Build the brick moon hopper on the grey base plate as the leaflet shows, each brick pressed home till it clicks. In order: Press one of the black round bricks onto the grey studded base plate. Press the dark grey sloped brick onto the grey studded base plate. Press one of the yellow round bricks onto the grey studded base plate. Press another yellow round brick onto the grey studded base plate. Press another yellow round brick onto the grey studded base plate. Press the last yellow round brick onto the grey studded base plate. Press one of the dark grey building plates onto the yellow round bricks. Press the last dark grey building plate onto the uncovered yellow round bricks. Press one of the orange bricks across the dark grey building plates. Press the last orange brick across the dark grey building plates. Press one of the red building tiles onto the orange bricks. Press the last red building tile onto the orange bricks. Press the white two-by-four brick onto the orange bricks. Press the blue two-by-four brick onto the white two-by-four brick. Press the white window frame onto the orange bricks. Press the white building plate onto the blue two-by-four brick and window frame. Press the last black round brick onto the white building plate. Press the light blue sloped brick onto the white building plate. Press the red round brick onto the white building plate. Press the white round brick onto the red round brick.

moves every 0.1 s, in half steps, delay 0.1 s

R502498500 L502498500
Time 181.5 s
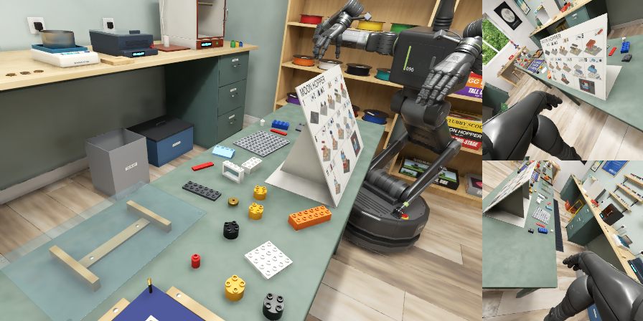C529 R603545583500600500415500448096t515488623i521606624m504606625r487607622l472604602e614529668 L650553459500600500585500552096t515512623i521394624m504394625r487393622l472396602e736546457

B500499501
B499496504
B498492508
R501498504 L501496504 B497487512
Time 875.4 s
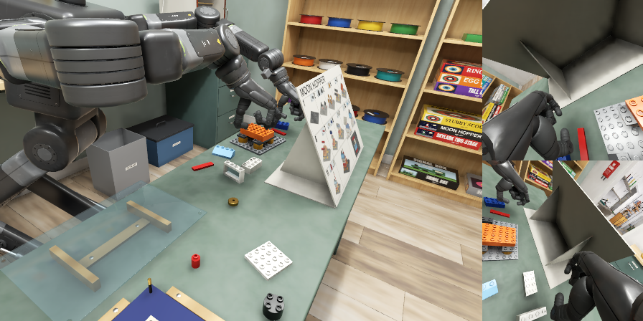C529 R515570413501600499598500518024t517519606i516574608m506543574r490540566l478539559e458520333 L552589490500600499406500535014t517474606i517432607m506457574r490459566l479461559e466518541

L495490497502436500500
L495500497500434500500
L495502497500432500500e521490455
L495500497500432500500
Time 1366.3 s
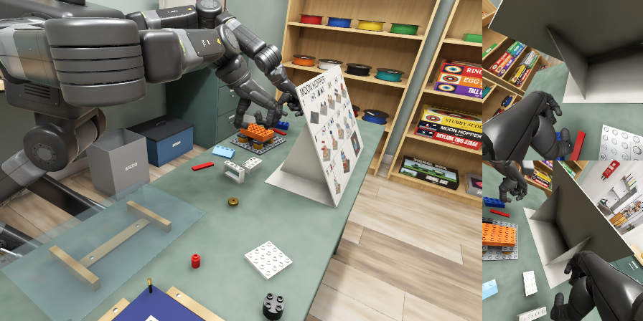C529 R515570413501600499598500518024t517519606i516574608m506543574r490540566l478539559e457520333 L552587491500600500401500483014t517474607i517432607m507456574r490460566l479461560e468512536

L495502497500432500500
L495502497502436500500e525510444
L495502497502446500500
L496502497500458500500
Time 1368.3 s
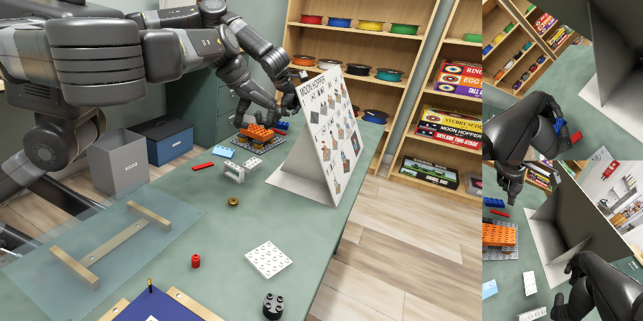C529 R515570413501600499598499518024t517519606i516574608m506543574r490540566l478539559e457520333 L551585490500600500425500434006t517469607i518438608m507456574r490460566l479461560e473511523

L485484505500562500500t500497500i500506500
L483494505500566500500t500496500i501506500e472506562
L483500505500568500500i501506499e473510556
L483500505500568500500t500497500e473516552
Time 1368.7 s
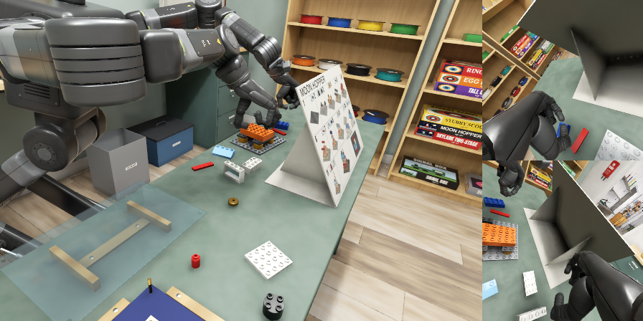C529 R515570413501600499598500518024t517519606i516574608m506543574r490540566l478539559e458520333 L548581492500600500405500468000t517466607i519446609m507456574r490460566l479461560e468509535

L483502505500568500500t500497499e474524550
L483500505500568500500t500496500e477526542
L483504505500566500500t500496500e480532537
L485502503498562500500t500495500e489534526
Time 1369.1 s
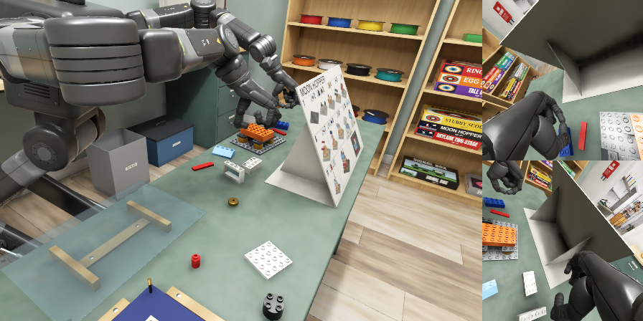C529 R515570413501600499598500518024t517519606i516574608m506543574r490540566l478539559e457520333 L546581493500600500401500515000t517462607i519449608m507456574r490460566l479461560e462511545

L487512502500548500500t500499499i500501499e495538517
L490528500500532498500t500498498i500503498m500500498r500500498l500500498e502542509
L492550498500518500500m500500497r500500497e508542500
L494558499m500500497l501500497
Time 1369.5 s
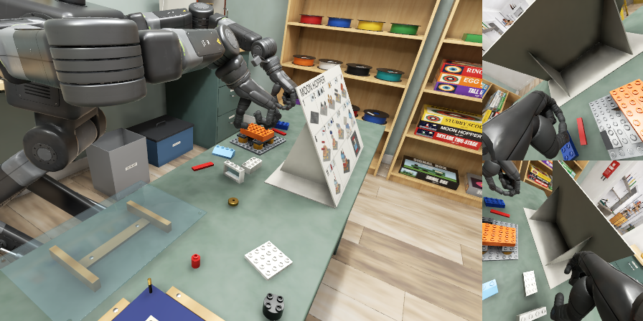C529 R515570413501600499598500518024t517519606i516574608m506543574r490540566l478539559e458520333 L544583494500600500412500547000t517461607i519449608m507456574r490460565l479461559e459516549

L495550497t501498499m500500497r500500497l501499498
L495532497m500500497r500499498l500499498
L495514497
Ll500500499
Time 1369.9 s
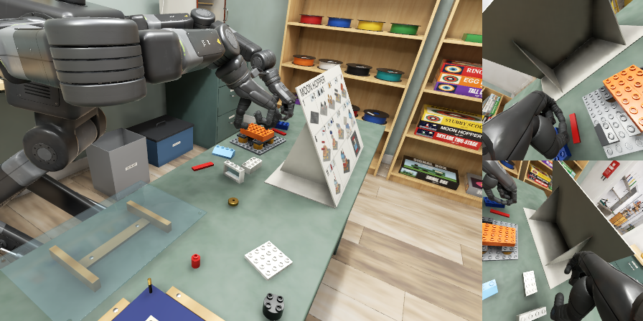C529 R515570413501600499598500518024t517519606i516574608m506543574r490540566l478539559e457520333 L544593494500600499414500550000t517461606i519449607m507456570r490460562l479460556e460521549

Lr499500499
L496500497
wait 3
Li500502499
hold
hold
L495498497500496500500t500500499i500500499
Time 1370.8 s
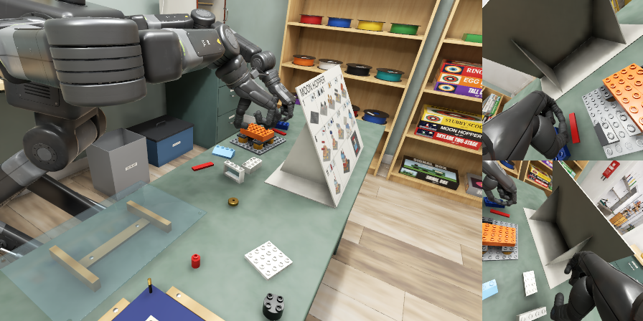C529 R515570413501600499598500518024t517519606i516574608m506543574r490540566l478539559e457520333 L544593494500600499413500550000t518461606i519449607m507456569r490459561l479460555e460521549

L497496495500490500500t500505500i499493500m499500502r500500502l500500502
L499494494502474498500t500510500i499486501m499501504r500500505l500500503
L500496492502458498500t500511502i498486501
L500496490500444500500m500500503r500500502
